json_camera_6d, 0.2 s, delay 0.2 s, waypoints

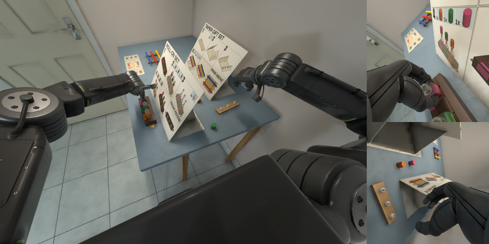R 263 -155 537, 40 19 90, -68 -60 42, 36, tips 13 15 104, 20 64 105, 5 63 105, -9 34 55, -18 33 50. L -224 -132 682, 0 58 82, 36 76 -54, 20, tips 13 -22 104, 20 -54 105, 5 -54 105, -9 -35 47, -18 -35 42. Base. Camera 540, 0 -57 -82
{"right": {"position": [0.263, -0.155, 0.537], "rotation": [-0.619, 0.778, 0.109, -0.678, -0.599, 0.425], "gripper": 0.036, "thumb": [0.013, 0.015, 0.104], "index": [0.020, 0.064, 0.105], "middle": [0.005, 0.063, 0.105], "ring": [-0.009, 0.034, 0.055], "little": [-0.018, 0.033, 0.050]}, "left": {"position": [-0.224, -0.132, 0.682], "rotation": [0.932, -0.296, 0.211, 0.364, 0.761, -0.537], "gripper": 0.020, "thumb": [0.013, -0.022, 0.104], "index": [0.020, -0.054, 0.105], "middle": [0.005, -0.054, 0.105], "ring": [-0.009, -0.035, 0.047], "little": [-0.018, -0.035, 0.042]}, "base": [0.000, 0.000, 0.000]}

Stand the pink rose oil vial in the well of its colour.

{"right": {"position": [0.262, -0.155, 0.536], "rotation": [-0.619, 0.778, 0.109, -0.678, -0.599, 0.425], "gripper": 0.036, "thumb": [0.013, 0.015, 0.104], "index": [0.020, 0.063, 0.105], "middle": [0.005, 0.063, 0.105], "ring": [-0.009, 0.034, 0.055], "little": [-0.018, 0.033, 0.049]}, "left": {"position": [-0.223, -0.133, 0.682], "rotation": [0.928, -0.303, 0.214, 0.371, 0.759, -0.535], "gripper": 0.026, "thumb": [0.013, -0.018, 0.104], "index": [0.020, -0.057, 0.105], "middle": [0.005, -0.057, 0.105], "ring": [-0.008, -0.035, 0.047], "little": [-0.018, -0.034, 0.043]}, "base": [0.000, 0.000, 0.000]}
